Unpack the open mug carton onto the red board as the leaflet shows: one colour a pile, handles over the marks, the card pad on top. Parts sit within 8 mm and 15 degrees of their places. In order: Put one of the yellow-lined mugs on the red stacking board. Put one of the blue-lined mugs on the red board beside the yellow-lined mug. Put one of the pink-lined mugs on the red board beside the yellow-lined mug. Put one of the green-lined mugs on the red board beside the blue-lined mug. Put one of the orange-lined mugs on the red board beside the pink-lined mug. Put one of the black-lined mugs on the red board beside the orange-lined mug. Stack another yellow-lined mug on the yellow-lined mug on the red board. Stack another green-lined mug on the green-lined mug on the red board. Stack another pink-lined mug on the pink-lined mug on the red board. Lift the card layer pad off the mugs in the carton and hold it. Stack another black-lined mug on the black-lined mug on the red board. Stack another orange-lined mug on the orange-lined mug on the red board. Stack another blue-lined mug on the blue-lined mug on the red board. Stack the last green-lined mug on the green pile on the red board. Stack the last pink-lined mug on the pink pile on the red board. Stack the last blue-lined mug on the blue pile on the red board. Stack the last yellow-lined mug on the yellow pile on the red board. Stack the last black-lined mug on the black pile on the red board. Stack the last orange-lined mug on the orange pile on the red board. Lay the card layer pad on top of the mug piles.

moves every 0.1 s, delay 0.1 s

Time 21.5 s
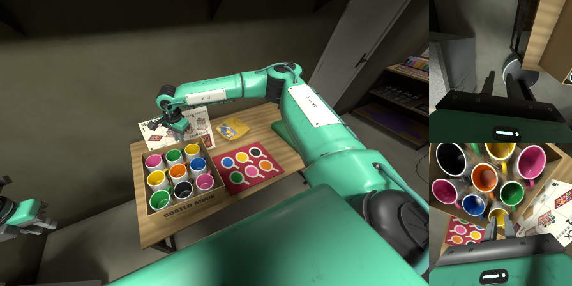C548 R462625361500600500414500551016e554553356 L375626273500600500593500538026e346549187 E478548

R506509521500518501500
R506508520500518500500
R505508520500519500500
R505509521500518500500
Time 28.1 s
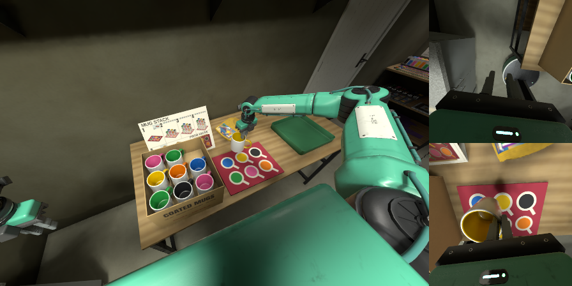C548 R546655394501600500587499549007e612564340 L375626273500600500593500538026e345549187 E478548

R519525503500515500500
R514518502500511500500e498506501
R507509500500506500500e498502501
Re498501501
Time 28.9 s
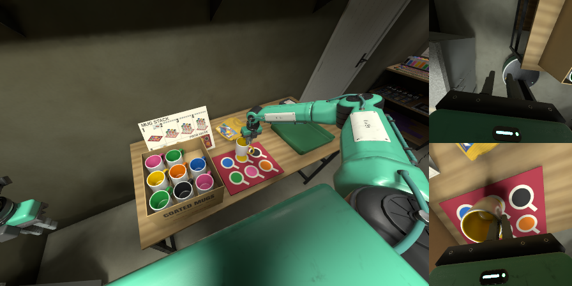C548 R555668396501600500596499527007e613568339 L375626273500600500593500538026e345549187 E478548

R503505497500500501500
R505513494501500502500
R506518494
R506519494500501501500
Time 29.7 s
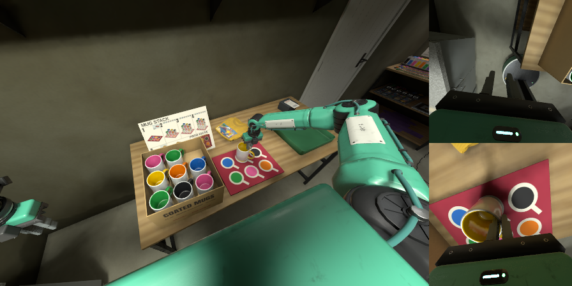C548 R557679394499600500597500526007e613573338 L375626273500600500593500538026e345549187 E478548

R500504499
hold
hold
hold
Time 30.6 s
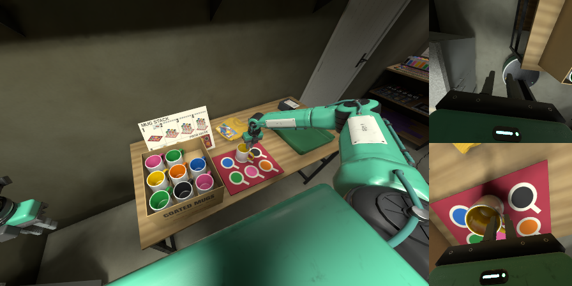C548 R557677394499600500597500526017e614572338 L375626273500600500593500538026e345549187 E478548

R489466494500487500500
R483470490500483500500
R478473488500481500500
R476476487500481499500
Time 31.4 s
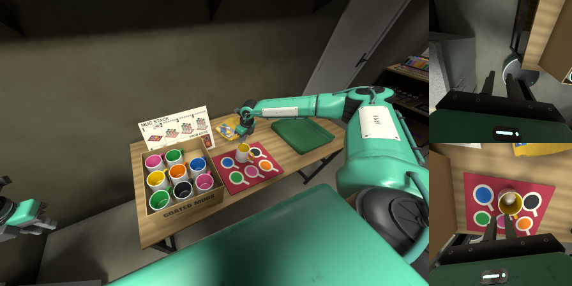C548 R540652386500600500572500570017e614562339 L375626273500600500593500538026e345550187 E478548

R472484485499481500500e485492510
R470485485499481500500
R470488484500481500500
R469490484500481500500
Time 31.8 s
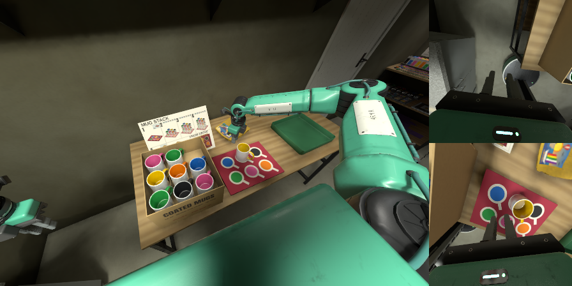C548 R528646379500600500550500587017e608559342 L375625273500600500593500538026e345550187 E478548

R469492483500481500500
R469494483500481500500
R469496484500481500500
R469497484500481500500e474499511
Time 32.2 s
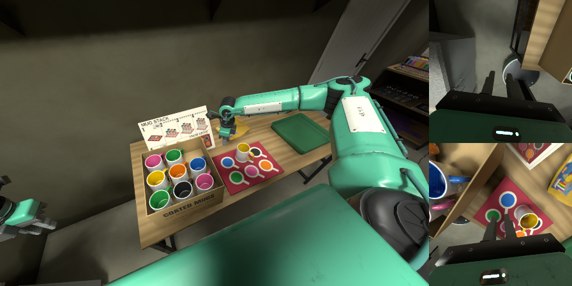C548 R514643373500600500523500597017e600558347 L375625273500600500593500538026e345550186 E478548

R469498483500482500500e471498511
R469499483500482500500e472499510
R469500483500481501500e471501509
R468500484500481501500
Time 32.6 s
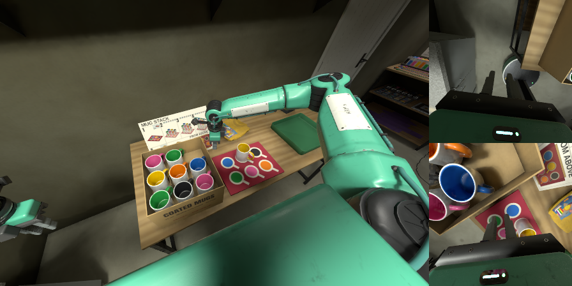C548 R503643367501600500500500600017e589558351 L375626273500600500593500538026e345550187 E478548

R469500484500481500500
R469500483500481500500
R469500483500481500500
R470500484500481500500
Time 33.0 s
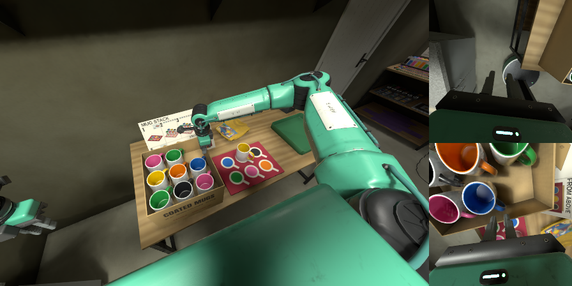C548 R487643359500600500468500595017e577558354 L375625273500600500593500538026e346550186 E478548

R475500486500484500500
R481500489500488501500
R490499494
R498499498500498501500
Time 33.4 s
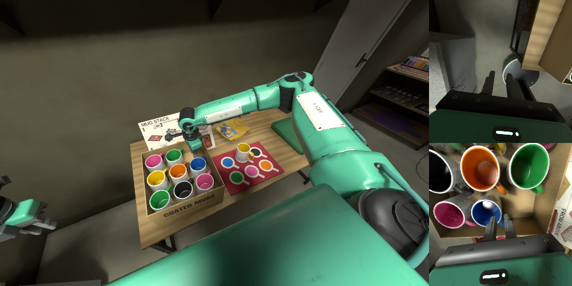C548 R477643355500600500449501586017e566559356 L375625273500600500593500538026e346550186 E478548

hold
hold
R502510499
R502520499501501500500
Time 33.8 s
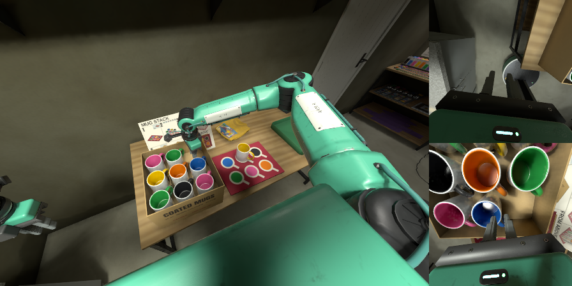C548 R477644355500600500448500585017e566560356 L375625273500600500593500538026e346550186 E478548

R502527499e493512500
R502527500
R502523500
R502515500
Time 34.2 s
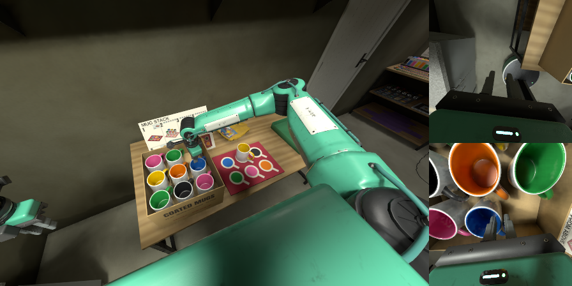C548 R477655354500600500449500586017e564564356 L375626273500600500593500538026e346550186 E478548

R502507499
hold
R501499499
R501499500500500500483
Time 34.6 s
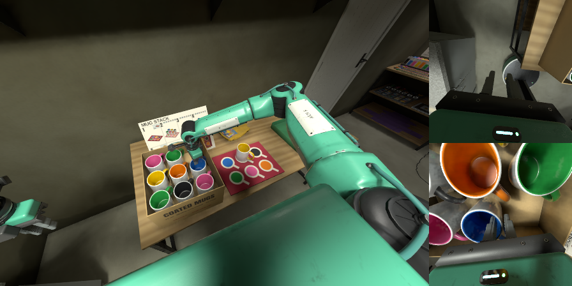C548 R477658354500600500449500586017e563567355 L375626273500600500593500538026e346550186 E478548

hold
hold
hold
hold
hold
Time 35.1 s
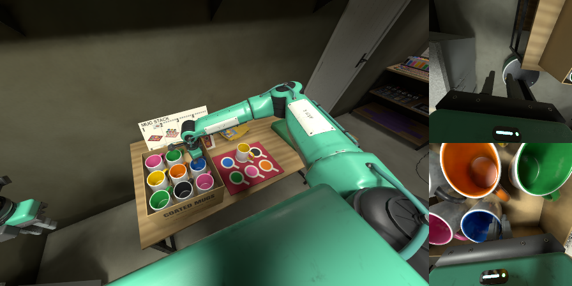C548 R477658354500600500449501586007e563567356 L375626273500600500593500538026e346550187 E478548

hold
R501491499
R501480499501500501500
R501467499
R502457499
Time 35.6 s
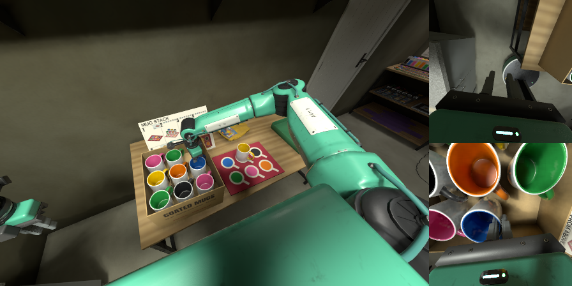C548 R477653354500600501449499586007e564565355 L375626273500600500593500538026e346550186 E478548

R501451499
R502451499
R504457501500504500500e505478499
R507466503500509500500e507480498 Le499497503
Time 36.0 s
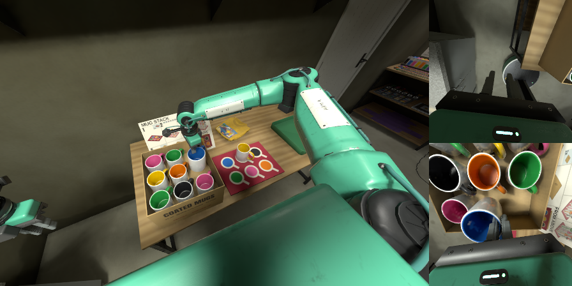C548 R477634354499600501449499586007e567556356 L375626273500600500593500538026e346550186 E478548

R514474506500514500500
R522481510499517500500
R527486514499519500500
R529492514500519500500
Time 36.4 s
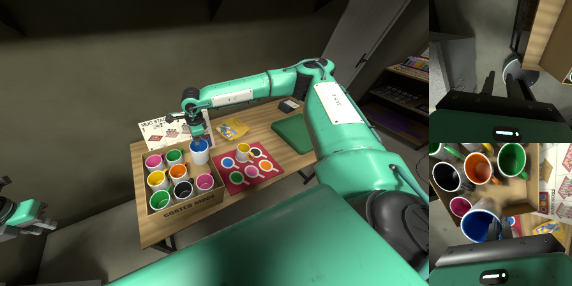C548 R482625357499600501466499594007e574549354 L375626273500600500593500538026e346550186 E478548

R530495514500518500500
R529496514500518500500
R529497514499519500500
R529498514500519500500e522498493
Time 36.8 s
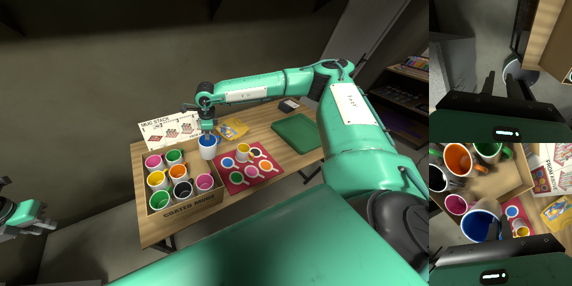C548 R495623364500600501496499600007e585549352 L375626273500600500593500538026e345550186 E478548

R530498515500519500500e520499493
R529498515500518500500e519501493
R529499514499518500500e520501492
R529501514499519500500e519501492
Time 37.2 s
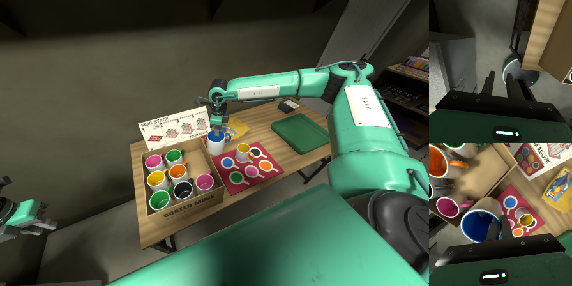C548 R507623371500600501524499597007e595549348 L375626273500600500593500538026e345550186 E478548

R528504514500519500500
R527507514500518500500
R526512512500518500500
R524516511500519500500
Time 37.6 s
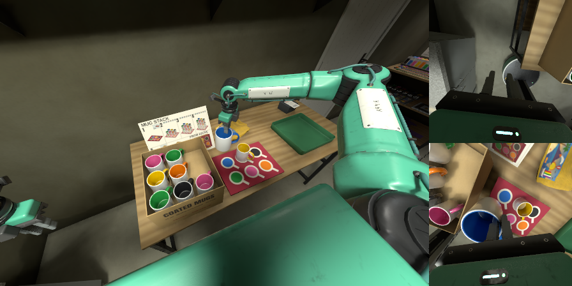C548 R519625377500600501549499587007e603550345 L375626273500600500593500538026e345550186 E478548

R520520510499519500500
R517522508499518500500
R514525506500518500500
R512527505500519500500
